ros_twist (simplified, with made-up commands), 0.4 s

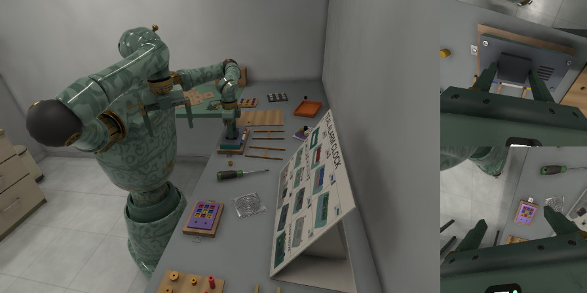R 347 -182 1081, -1 0 -100, 82 57 -1, 110. L 408 188 870, 0 0 -100, -10 100 0, 62. Base. Camera 750 -757 1404, -34 79 -51, 94 33 -12

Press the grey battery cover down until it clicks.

right_twist: {linear: {x: 0.000, y: 0.000, z: 0.000}, angular: {x: 0.00, y: 0.00, z: 0.00}}
right_gripper: {position: 0.110}
left_twist: {linear: {x: 0.001, y: 0.000, z: 0.009}, angular: {x: 0.02, y: -0.01, z: 0.00}}
left_gripper: {position: 0.062}
cmd_vel: {linear: {x: 0.000, y: 0.000}, angular: {z: 0.000}}
